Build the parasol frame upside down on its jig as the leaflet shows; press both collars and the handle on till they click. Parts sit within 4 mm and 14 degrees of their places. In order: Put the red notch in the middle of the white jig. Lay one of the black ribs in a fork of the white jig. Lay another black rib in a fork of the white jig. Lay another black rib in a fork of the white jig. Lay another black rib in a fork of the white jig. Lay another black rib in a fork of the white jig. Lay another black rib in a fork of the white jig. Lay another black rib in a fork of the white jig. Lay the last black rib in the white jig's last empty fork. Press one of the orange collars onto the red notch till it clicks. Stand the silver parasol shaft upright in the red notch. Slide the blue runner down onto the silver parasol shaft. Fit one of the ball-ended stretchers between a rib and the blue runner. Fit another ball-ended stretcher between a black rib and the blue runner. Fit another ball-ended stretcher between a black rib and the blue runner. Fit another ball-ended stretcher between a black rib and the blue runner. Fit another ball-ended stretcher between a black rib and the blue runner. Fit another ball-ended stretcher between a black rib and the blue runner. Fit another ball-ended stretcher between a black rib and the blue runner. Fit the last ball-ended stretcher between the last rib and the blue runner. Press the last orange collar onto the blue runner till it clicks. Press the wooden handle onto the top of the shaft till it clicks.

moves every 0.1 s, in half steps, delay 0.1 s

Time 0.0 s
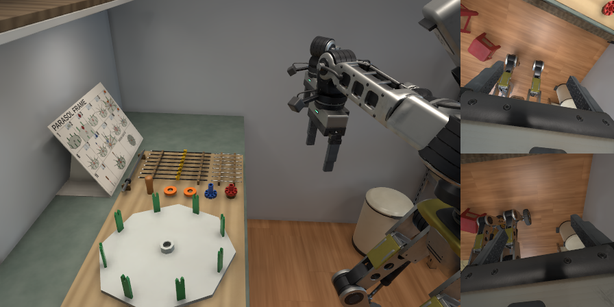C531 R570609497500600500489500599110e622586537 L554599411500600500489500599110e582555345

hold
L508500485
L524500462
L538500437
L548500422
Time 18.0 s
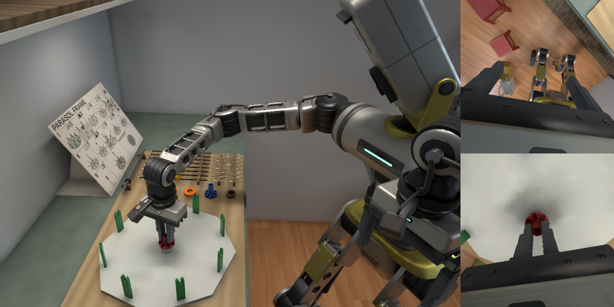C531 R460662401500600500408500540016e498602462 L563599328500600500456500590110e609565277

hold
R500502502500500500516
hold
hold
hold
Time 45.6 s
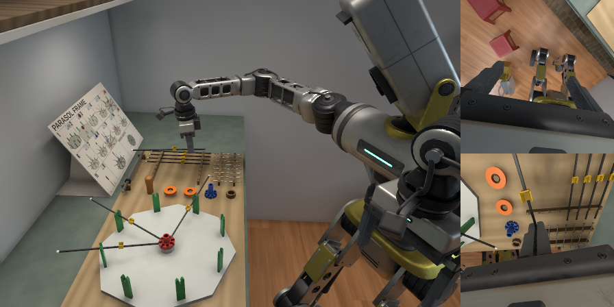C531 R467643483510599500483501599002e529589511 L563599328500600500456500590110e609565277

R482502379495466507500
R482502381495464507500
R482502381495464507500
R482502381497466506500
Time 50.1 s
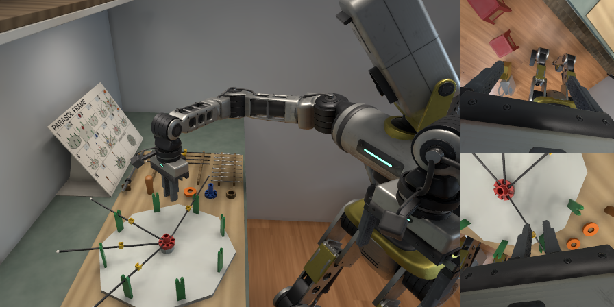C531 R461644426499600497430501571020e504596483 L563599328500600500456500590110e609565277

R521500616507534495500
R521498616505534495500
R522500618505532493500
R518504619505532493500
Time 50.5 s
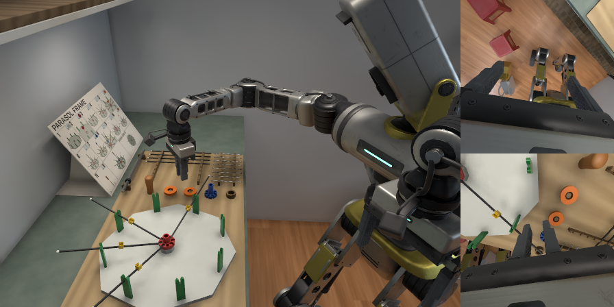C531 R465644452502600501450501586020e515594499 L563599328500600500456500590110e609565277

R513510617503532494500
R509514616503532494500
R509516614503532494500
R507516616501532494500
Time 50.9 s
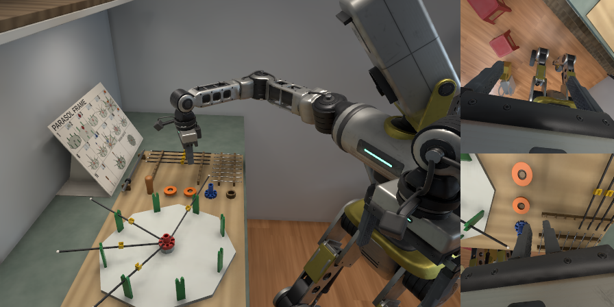C531 R468646477507600502472500596020e527590509 L563599328500600500456500590110e609565277

R507520614501534494500
R507526612503532494500
R506542594501526494500
R504564564501518496500
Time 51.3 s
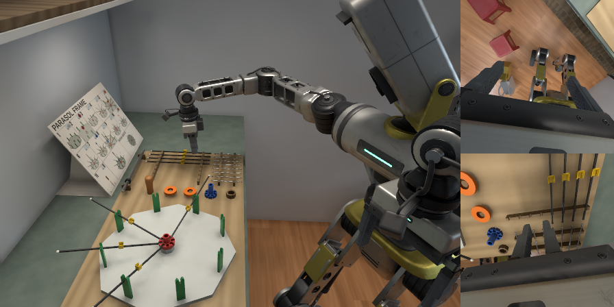C531 R470651501513599500495500600020e533587513 L563599328500600500456500590110e609565277

R502570534502510498500
R500560512
R500538502
R500516500
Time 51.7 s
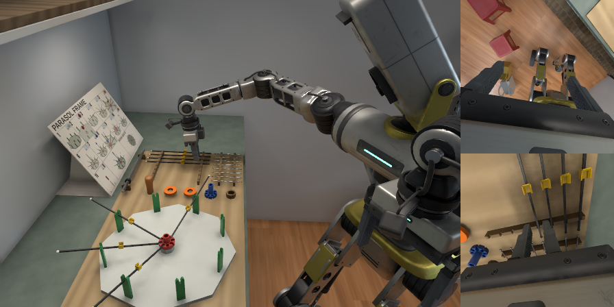C531 R470665508515599500502500600020e532589513 L563599328500600500456500590110e609565277

R500504500
hold
hold
R500514498
R500526498
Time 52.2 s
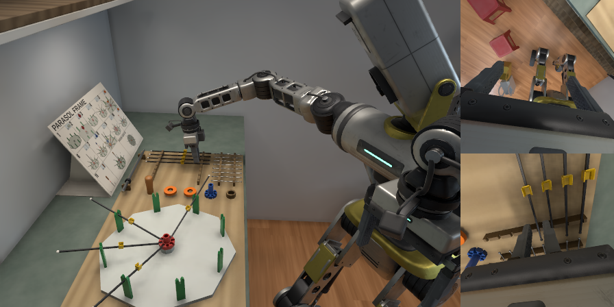C531 R470666508514599500502500600020e531590512 L563599328500600500456500590110e609565277

R500530500
R502524500
R502516500
R500506500500500500480
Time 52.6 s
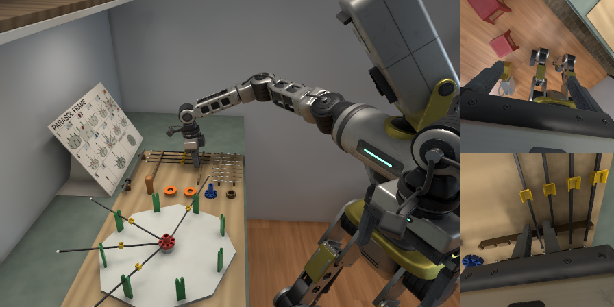C531 R471672507514599500502500600020e530591511 L563599328500600500456500590110e609565277

hold
hold
hold
R500494500
R500470500
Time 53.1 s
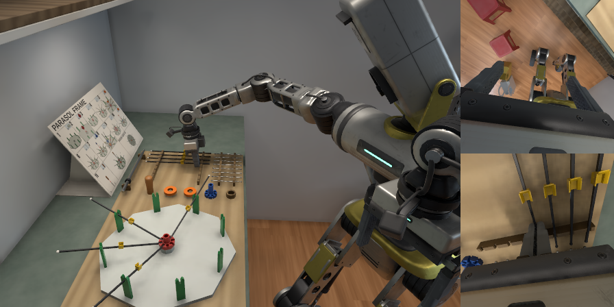C531 R471672507514599500502500600002e530592511 L563599328500600500456500590110e609565277

R500442500
R498412498
R497396492500502500500
R493400465502514502500
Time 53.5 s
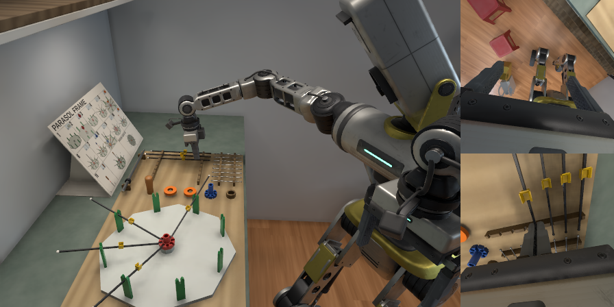C531 R470661507514599500502500600002e532589513 L563599328500600500456500590110e609565277

R489420433503526504500
R483454403505534505500
R479484386505540507500
R478500378505544507500e458512473
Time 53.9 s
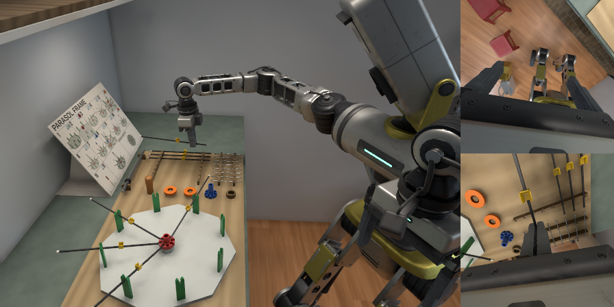C531 R468644495511599500518498598002e532588513 L563599328500600500456500590110e609565277

R478502378505546507500e451512468
R478502378505544509500e448512460
R478502380505544509500
R480502382505544507500
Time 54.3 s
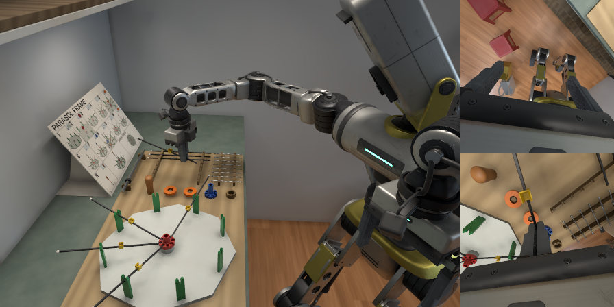C531 R463644468505600502549496587002e522591505 L563599328500600500456500590110e609565277

R478502380505546507500
R478502380505546509500
R478502380505544509500
R478506382505544509500
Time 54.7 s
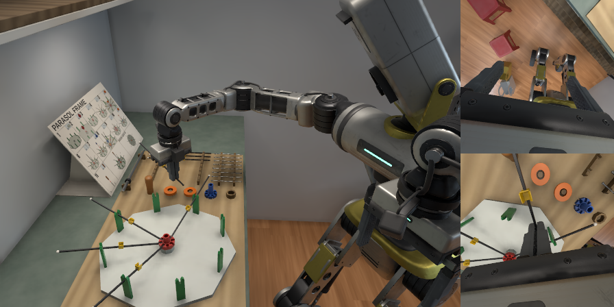C531 R459644442500600506575496566002e509594491 L563599328500600500456500590110e609565277

R481514388505542509500
R486540411503532508500e472514425
R492564441501520506500
R498566470500510502500
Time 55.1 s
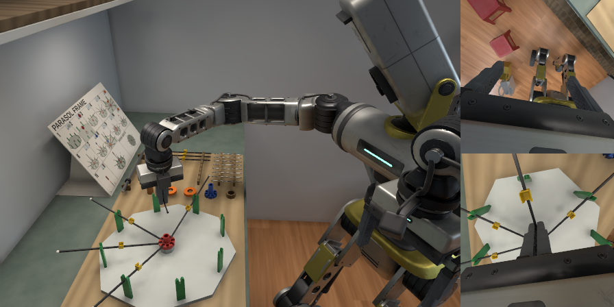C531 R455648419497599510591499541002e499598472 L563599328500600500456500590110e609565277

R501554490
R502530498
hold
hold
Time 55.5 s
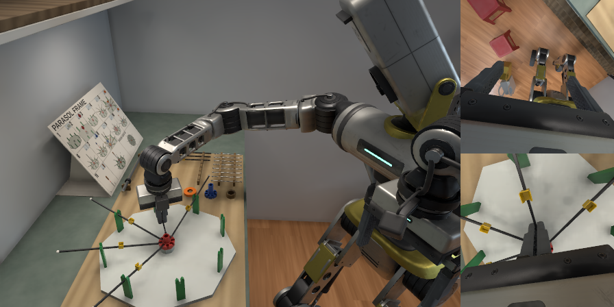C531 R454659415497599510593499537002e499602468 L563599328500600500456500590110e609565277

hold
hold
R498510500
R498520500
R500524500
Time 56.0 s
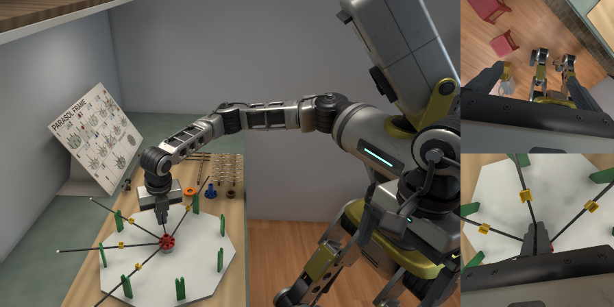C531 R454661415496599510593500537002e499603468 L563599328500600500456500590110e609565277

R500520500
hold
R500504500
R500500498
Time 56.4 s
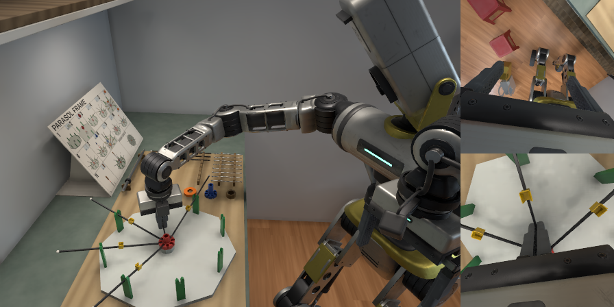C531 R454664415496599510593500537002e499604467 L563599328500600500456500590110e609565277

hold
R500500500500500500518
R500500500
hold
hold
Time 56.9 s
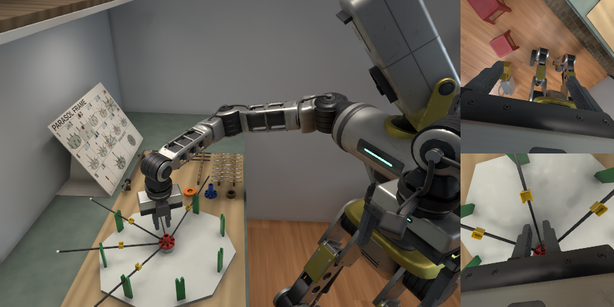C531 R454664415496599510593500537020e499604467 L563599328500600500456500590110e609565277

R500494500
R500472500
R500444502
R505420520498494500500
R512414543498486498500e509460549
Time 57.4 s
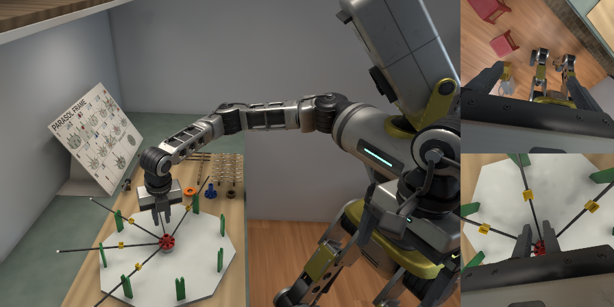C531 R454658415496599510593500537020e499602468 L563599328500600500456500590110e609565277

R520438576496474497500
R529470601495464495500
R533490615493460493500
R532496617493460493500
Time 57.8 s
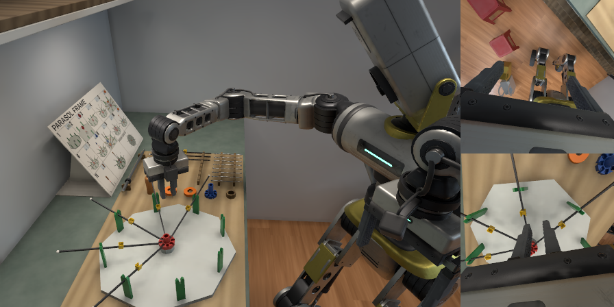C531 R458645430496600506585500553020e504596483 L563599328500600500456500590110e609565277

R532498619493460493500
R530498617493460493500
R524504618495460493500
R518508619497458492500
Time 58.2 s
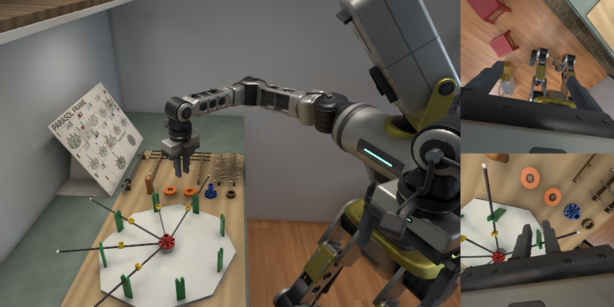C531 R465644455500600500565500576020e519592503 L563599328500600500456500590110e610565277

R512512621497458492500
R510514622497460492500
R508516622497460492500
R508516620499458492500
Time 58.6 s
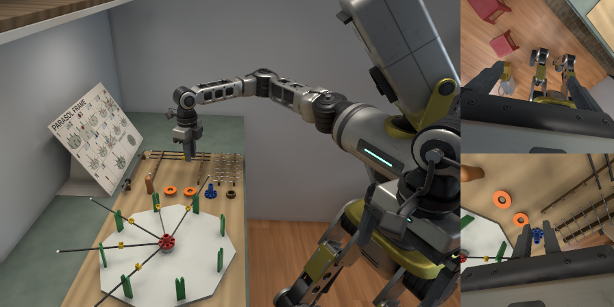C531 R468646481506600498539499592020e531588512 L563599328500600500456500590110e610565277

R508520620499458492500
R507528614499462492500
R506550588499470494500
R503572554499480496500
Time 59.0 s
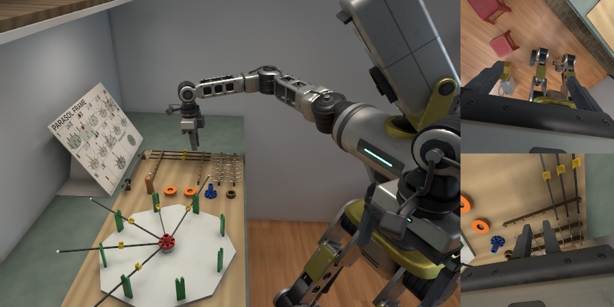C531 R470651507512599499511500599020e534586514 L563599328500600500456500590110e610565277

R501570524
R499554508
R500528500
R500510500
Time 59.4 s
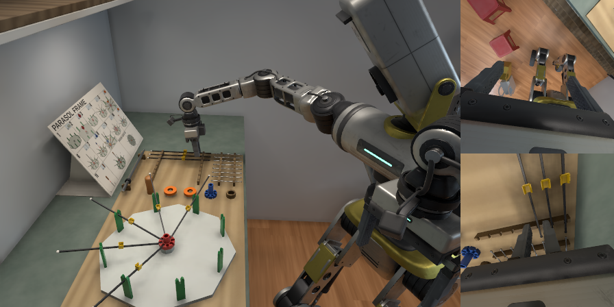C531 R470664514514599499502500600020e532589513 L563599328500600500456500590110e610565277

hold
hold
R500514498
R500526498
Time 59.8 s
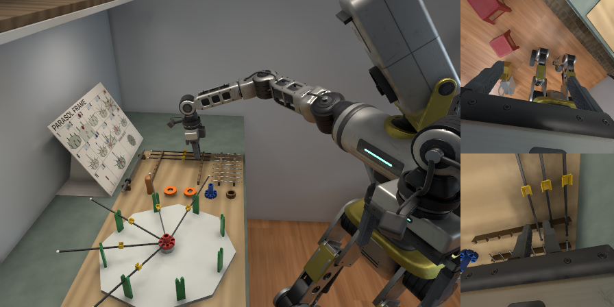C531 R470666514514599500502500600020e531589512 L563599328500600500456500590110e609565277

R500530500
R502526500
R502514500
R500504500500500500480
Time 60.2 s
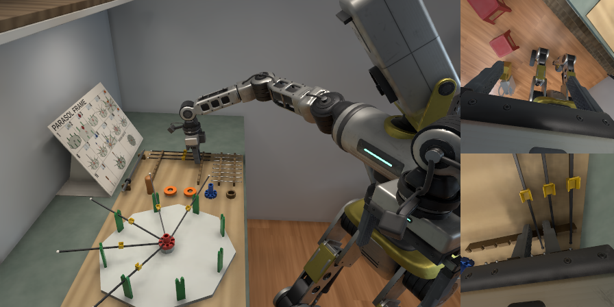C531 R471671514514599500502500600020e530591512 L563599328500600500456500590110e609565277

hold
R500500500
hold
R500496500
R500472500
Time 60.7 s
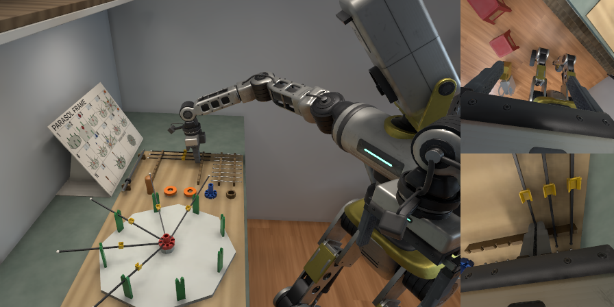C531 R471672514514599500502500600002e530591512 L563599328500600500456500590110e609565277

R500444500
R500414500
R499398492500496500500
R498400468498484500500
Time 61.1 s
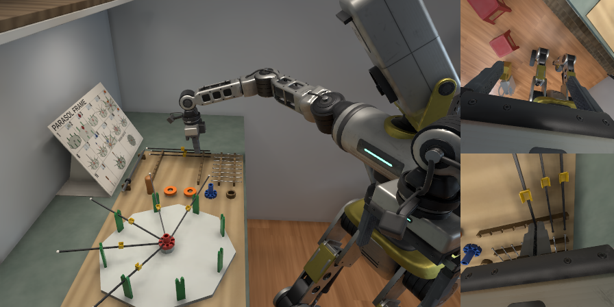C531 R471661514514599500502500600002e533588513 L563599328500600500456500590110e609565277

R498418438498472502500
R496452408499460504500
R495482390497452504500
R494498382497448504500
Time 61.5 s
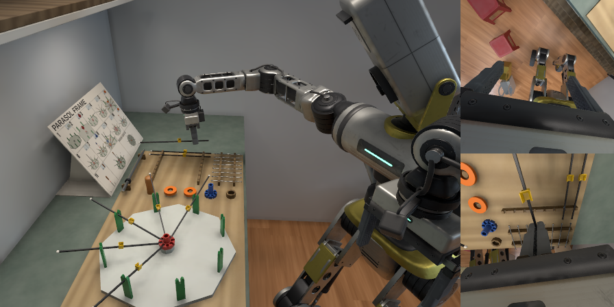C531 R470644499511599502479500598002e535586514 L563599328500600500456500590110e609565277

R494502380497446504500
R494502380497446506500
R496502379495448507500e456514472
R496502379495448505500e451512464
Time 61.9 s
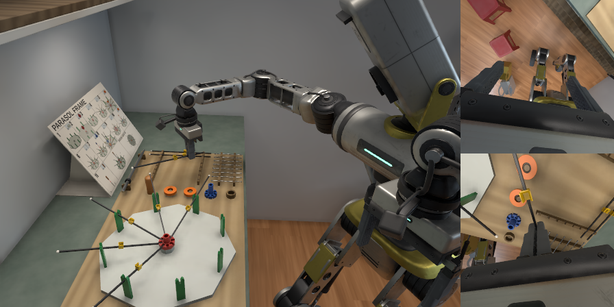C531 R469644473505600503442500582002e528589510 L563599328500600500456500590110e609565277

R494500380495448505500e448510458
R494500380495448505500e445516449
R496500379495448505500
R498502379494448503500
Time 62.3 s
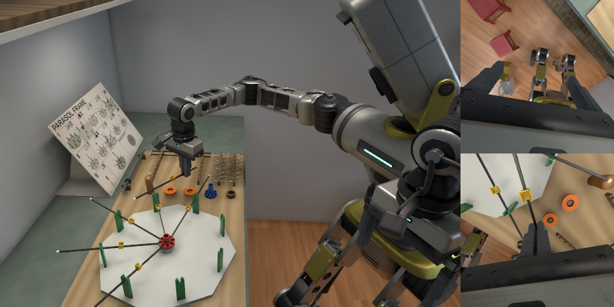C531 R468644447501600501415501553002e517592501 L563599328500600500456500590110e609565277

R496502379494448501500
R496502379492448501500
R496502379492448501500
R496500379492448501500
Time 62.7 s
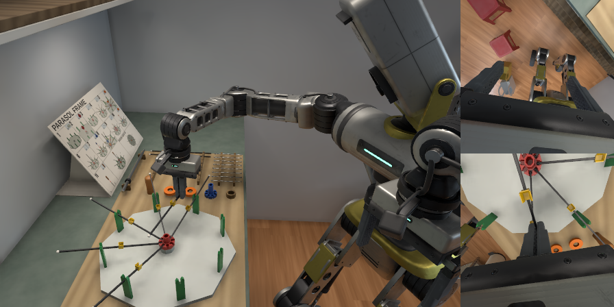C531 R467644421501600497401502517002e506596486 L563599328500600500456500590110e609565277

R496500379492448501500e464502408
R498506379492448501500
R499514387492450501500
R497542416494462501500
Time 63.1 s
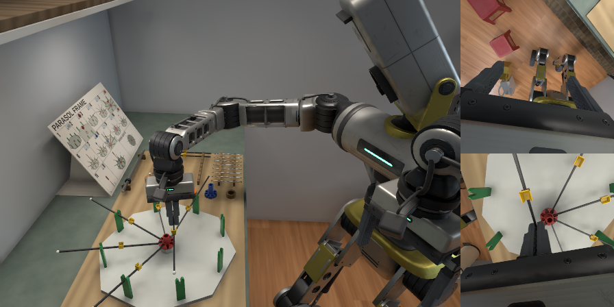C531 R466645395503600492403501478002e498598466 L563599328500600500456500590110e609565277

R495566450496476503500
R498568482
R498552498498498500500
R499528504
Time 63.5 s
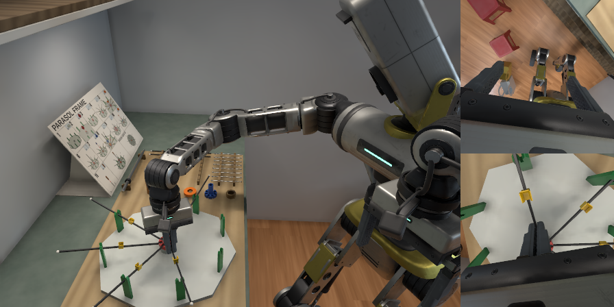C531 R466657386504599491407500463002e497603455 L563599328500600500457500590110e609565277

R500510502
hold
hold
R498510502
R498520502
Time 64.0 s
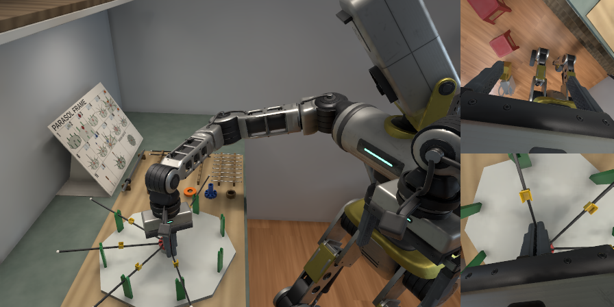C531 R466660386504599490407500463002e497605455 L563599328500600500456500590110e609565277

R498522502
R498520502
hold
R500504500
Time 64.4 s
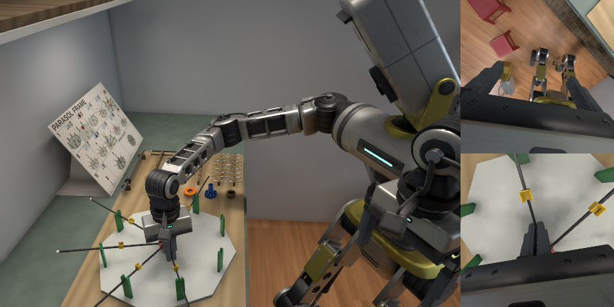C531 R465664386504599490407500463002e498606455 L563599328500600500456500590110e609565277

hold
hold
R500500500500500500518
hold
hold
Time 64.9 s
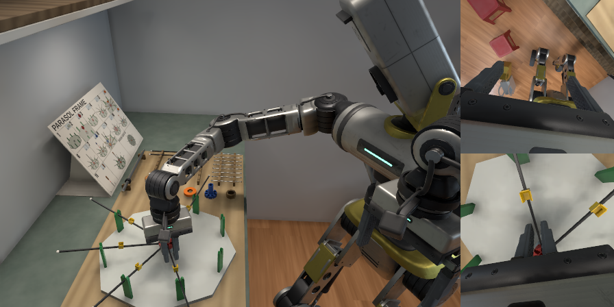C531 R465664386504599490407500463020e498607455 L563599328500600500456500590110e609565277

hold
R500486500
R500460500
R499434510502504500500e494466513
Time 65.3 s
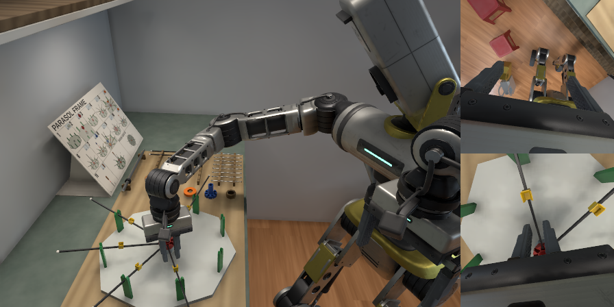C531 R465662386504599490407500463020e498606455 L563599328500600500456500590110e609565277

R501416526502510500500e493458525
R501424554504522499500
R502452589504536499500
R503480611506546499500
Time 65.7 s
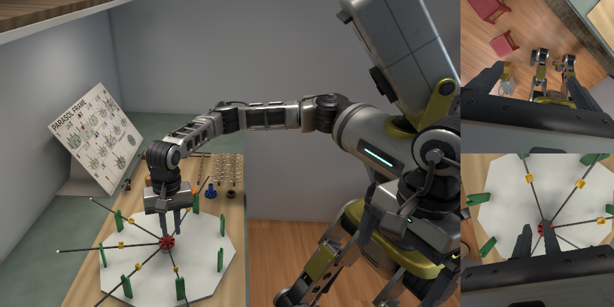C531 R466646395503600492403500474020e497599461 L563599328500600500456500590110e609565277

R504494619506550497500
R502496619506550497500
R502498619508550497500
R502498619508548499500
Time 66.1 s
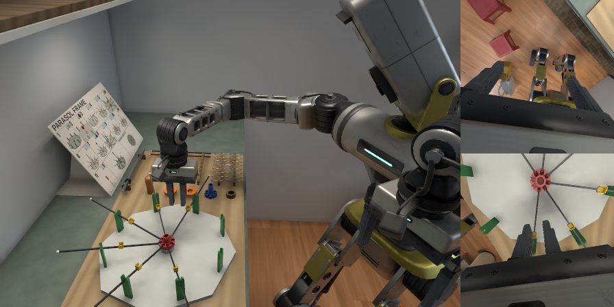C531 R466645420501600495401502511020e503597481 L563599328500600500456500590110e610565277

R504498619508548499500
R504498619506550499500
R504498619506550497500
R504500619506548497500
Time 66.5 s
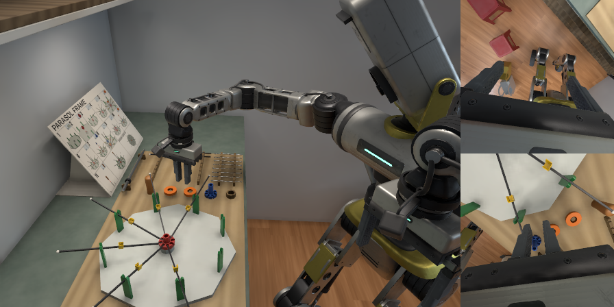C531 R467644446501600500411501547020e514594497 L563599328500600500456500590110e610565277

R504502619506548497500
R506506618505550495500
R507510616505550493500
R505514616503548494500
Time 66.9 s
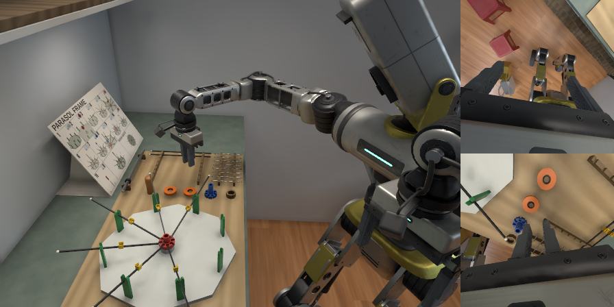C531 R468645471504600502434501576020e525590508 L563599328500600500456500590110e610565277

R505514616503548496500
R505512616503550496500
R507514616503550494500
R507516614503548494500
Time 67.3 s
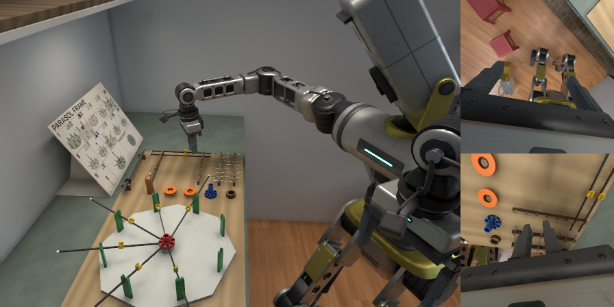C531 R469648496509600502466501594020e533587513 L563599328500600500456500590110e610565277

R507522612503548496500
R504538594503540496500
R504562564504526497500
R500570532502514498500
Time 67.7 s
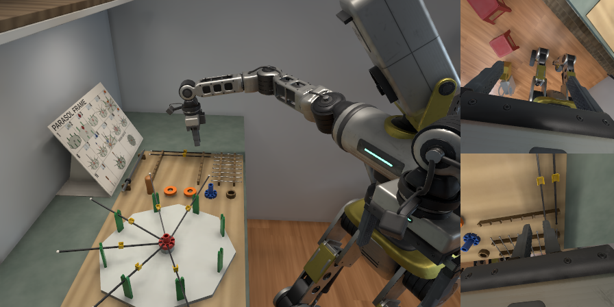C531 R470654518514599500498500600020e534587514 L563599328500600500456500590110e610565277

R500560512
R500540502
R500518500
hold
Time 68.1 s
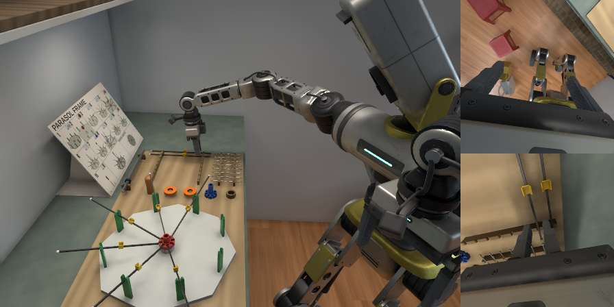C531 R471666521514599500502500600020e531590512 L563599328500600500456500590110e610565277

hold
hold
R502512500
R502526500
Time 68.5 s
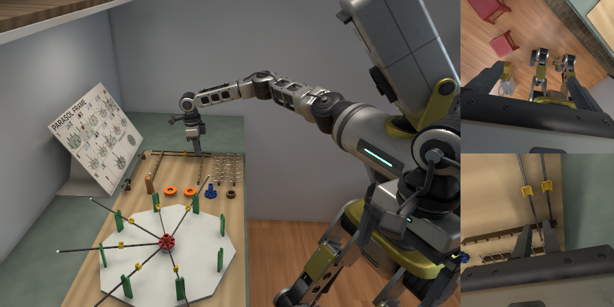C531 R470666521514599500502500600020e531590512 L563599328500600500456500590110e609565277

R502532500
R502526500
R502514500
R500504500500500500480
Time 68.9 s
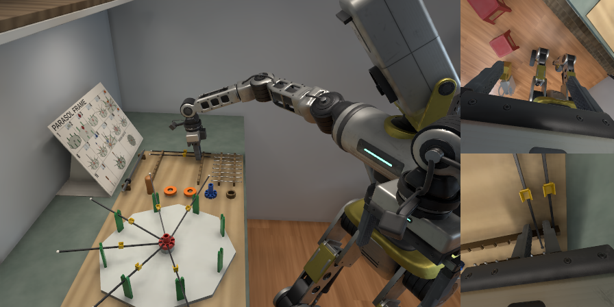C531 R471672521514599500502500600020e530591511 L563599328500600500456500590110e609565277

hold
hold
hold
R500496500
R500472500
